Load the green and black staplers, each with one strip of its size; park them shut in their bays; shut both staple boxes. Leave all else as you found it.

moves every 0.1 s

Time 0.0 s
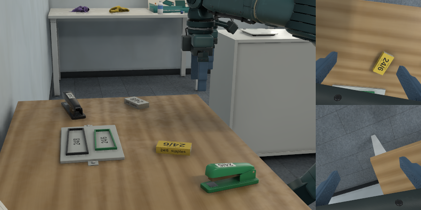C517 R545588645500600501507501400110e610546680 L528575531500600501507501400110e577526473

hold
B504501501
B514502504
B528504509
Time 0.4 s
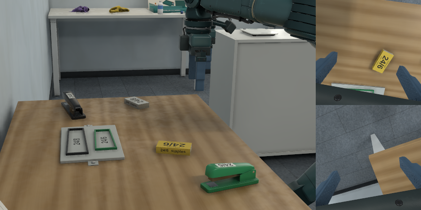C517 R542587643500600501507501400110e607546680 L525575529500600501508501400110e575526472

B541506513
B551508516
B558509518
B563510520
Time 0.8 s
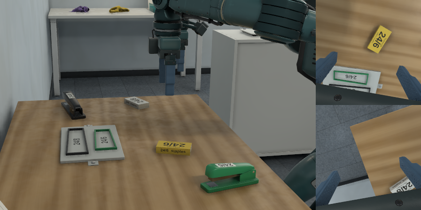C517 R515588632500600501512501401110e582546673 L504575518500600501513501401110e559526464

B563510520
B560510519
B553509517
B543507514
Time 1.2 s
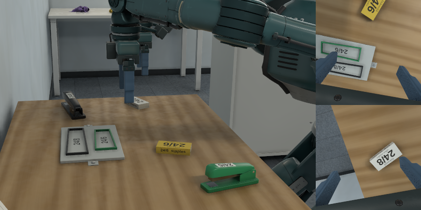C517 R487588618500600501518501402110e550546662 L482576503500600501518501402110e539526452

B532505510
B518503506
hold
hold
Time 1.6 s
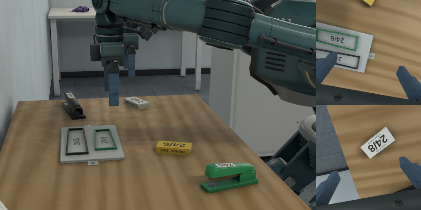C517 R479588614500600501519501402110e538546657 L476576499500600501520501402110e532526448

hold
hold
hold
hold
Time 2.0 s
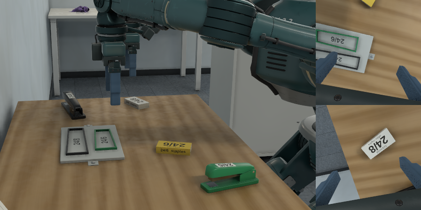C517 R480588614500600501519501402110e539546658 L477575499500600501520501402110e533526448

R501499493497508496460 L504503501500491500460
R502498484493516491460 L509506503500481500460
R503497474490525486460 L513509505500471500460
R503496469489531483460 L517510506500464500466
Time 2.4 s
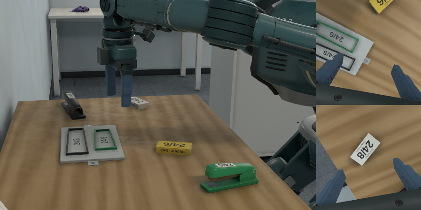C517 R481587606513598488491489401084e535546655 L481578501500600501550501413084e533526446

R502496470490531483460 L519512506500459500500
R502497475493525485460 L519512506500458501500
R502498482495517488460 L519513506500457500500e505495494
R501498487497513491462 L519512506500457500500
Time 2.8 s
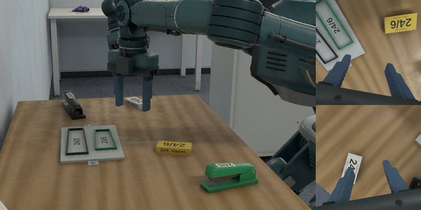C517 R481586596526592472457486411048e530548651 L489584503500600500591501458064e535525443

R502497484497516488500 L520512507500457500500
R502496478496521483500 L520512507500458500500
R502496477496522481500 L520513506501457500500
R501496480497519482500e493500494 L519513506501458500500e503494498
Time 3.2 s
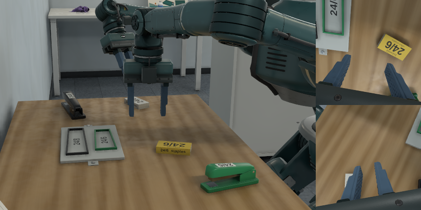C517 R482584588537583459431495428023e526549648 L497589506500600500598500519064e536524442

R501496485498514486500 L519512506500458500500
R501497488499512489500 L519512507500457500500
R502497483499515484500 L520513507500457500500
R502495477499519477500 L520513507500457500500
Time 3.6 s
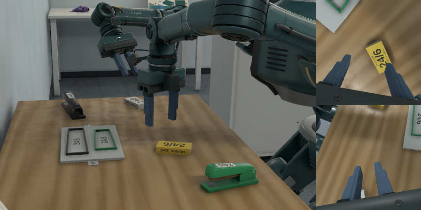C517 R483582581545573448417512445023e524549646 L506594509500600500569500572064e537522442

R501495477499519477500 L519512506500458500500
R500496482500516480500 L518512506500460500500e500493504
R501497487500511484500 L515509505500468500500e500493504
R501497489500508488500 L511507504500476500500e500495503
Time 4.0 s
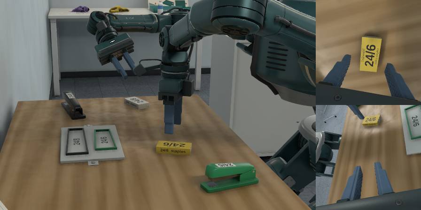C517 R483581574551560438414535463023e521551643 L513599511500600500523500597064e537519444

R500498494500504494500 L505504502500487500500
hold
R500500500500500500500
hold
L500501500
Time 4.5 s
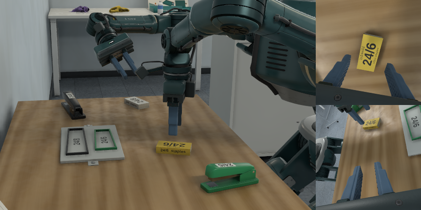C517 R483580573552558437415538465023e521552642 L513600512500600499516501599064e536519445

L500507500
L499514500501499500500
L499521501
L499525501500499500500
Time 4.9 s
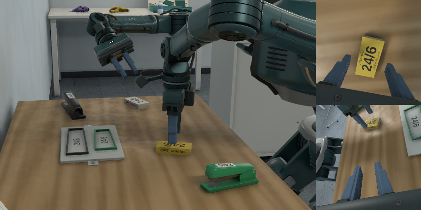C517 R483580573552558437414538465023e521552642 L513606512500600500515500599064e535522445

L500523501
L500516500500500500473
L500509500
hold
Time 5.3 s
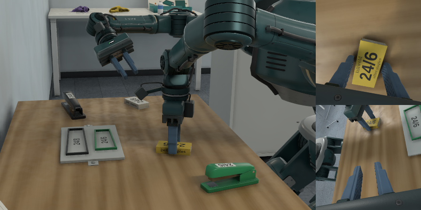C517 R483580573552558437414538465023e521552642 L513612512500600500515500599048e533526446

L499501500
hold
hold
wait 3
R501499494501503493500 L499491501500502500500
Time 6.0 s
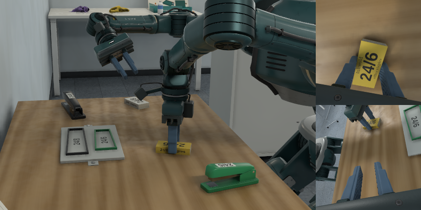C517 R483580573552558437414538465023e521552642 L513613512500600500515500599041e533526447

R502497487502506484500 L496480503500505500500
R503495479503509475500 L488470510500515500500
R503494474504512469500 L480464518500526500500
R503494474504512470500 L475460523499533500500
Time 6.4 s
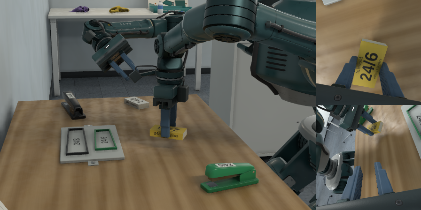C517 R484579565560543432428566478023e517554638 L508601516500600500536500593041e533522449

R502495478503510475500 L474459523499535500500
R501496486502507483500 L475460523500535500500
R501497489501505487500 L477463521500532500500
R501497487501506485500e499501498 L482472516500525500500
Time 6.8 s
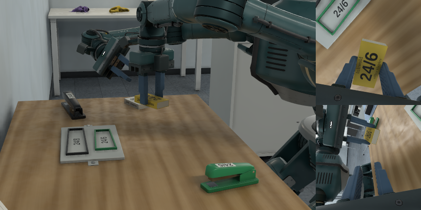C517 R485577557562527426448584488023e516557635 L498584526500600500576500565041e531520459

R501496481502508478500 L487481511500517500500
R500493475504511472500 L493491506500509500500
R500494473504512469500 L498497502
R500495477503510473500
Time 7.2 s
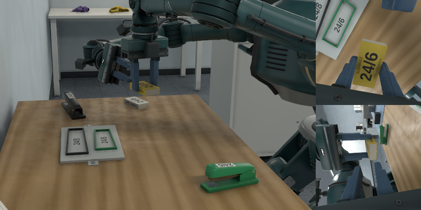C517 R485574548557508418482598497023e515559634 L494579529500600500586500551041e530519463

R500496484502507480500
R500497492501504490500
hold
hold
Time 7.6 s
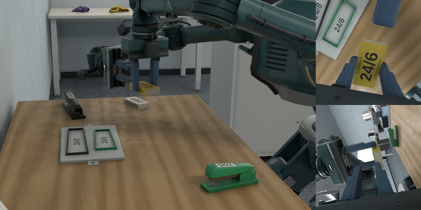C517 R485573543552500415501600500023e516561634 L494579529500600500586500552041e530519463

hold
hold
hold
R501500500
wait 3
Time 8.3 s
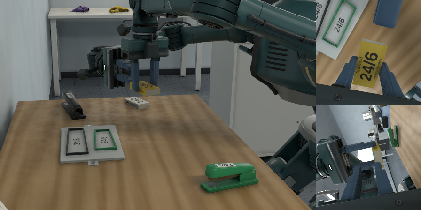C517 R485573543552500415500600500023e516561634 L494579529500600500586500552041e530519462

R504502494500501500500
R509504487500502501500
R510503485
R508501487
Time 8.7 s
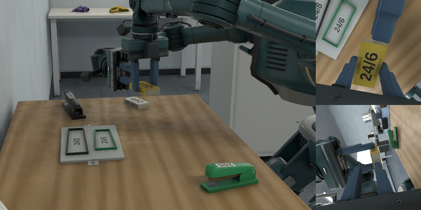C517 R488574539551500414499600500023e517562635 L494579529500600500586500552041e530519462

R507501487
R508500486
R508500486
R507500488
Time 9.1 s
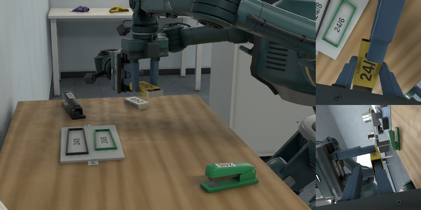C517 R492575533551500414499600500023e516562633 L494579529500600500586500552041e530519462

R504500493
R501500498
R495500509e501496503
R490500518e502495505
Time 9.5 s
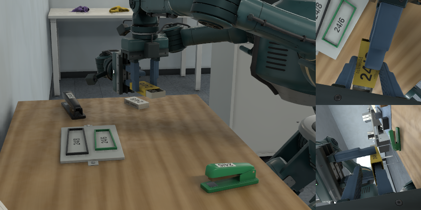C517 R492575533551500414499600500023e516562633 L494579529500600500586500552041e530519462

R487500522e503498505
R488500520e503500504
R493500512e501499502
Re500498501
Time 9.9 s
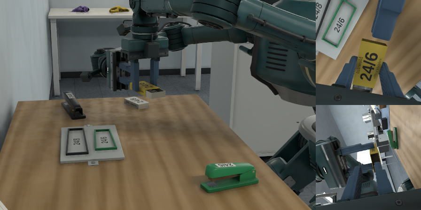C517 R487575541550500414499600500023e517561635 L494579529500600500586500552041e530519462

hold
hold
R495500508
R490501517 L500502500500501500500
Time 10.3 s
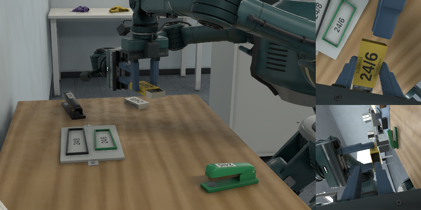C517 R487575542551500414499600500023e517561635 L494579529500600500586500552041e530519463

R483501526 L502512500501504500500
R480500529 L504525500501508500500
R481500525 L506541500501513500500e495517496
R486500518 L507553500501517500500
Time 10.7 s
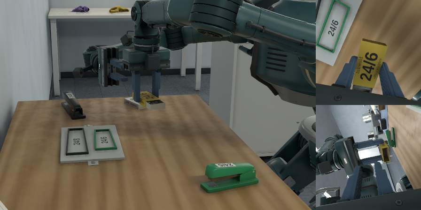C517 R479575553550500414499600500023e516561635 L496589529500600501591500542041e529524461

R493500510 L509556500501518500500
L508549500501516500500
R500500500 L505537500501510500500
L502526500501504500500
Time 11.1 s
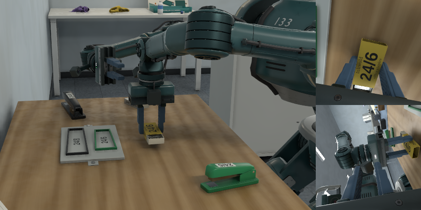C517 R477575556551500414499600500023e516561635 L499609529500600502598499521041e526535460

L500513500
L500504500
L500502499500500500500
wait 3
L500500500
hold
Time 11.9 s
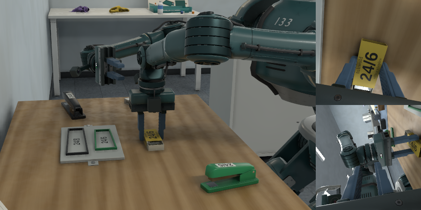C517 R477575555551500414499600500023e516561635 L499612529500600502598500520041e526536461

hold
hold
L500500500500500500513
hold
hold
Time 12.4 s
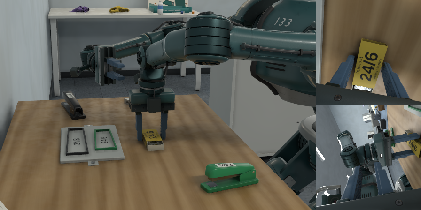C517 R477575555551500414499600500023e516561635 L499613529500600502598500520054e526536461

hold
L500496500
L500486499
L502473495500504500500
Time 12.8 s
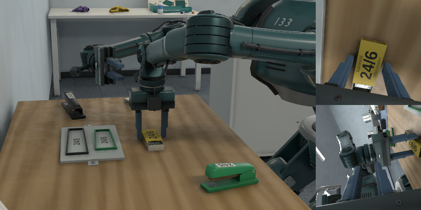C517 R477575555551500414499600500023e516561635 L499610529500600502598500520054e526535460

L507461487500513500500
L514458476499521500500
L521467463499527500500
L527480454499530500500
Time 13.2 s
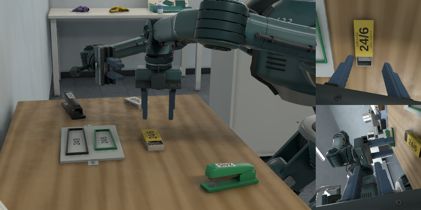C517 R477575556551500414499600500023e516561635 L504594519500600502600500493054e532527449

L530492449500530499500
L531498447500529499500
L531501445499529500500e539503450
L531501446499528500500e543504454
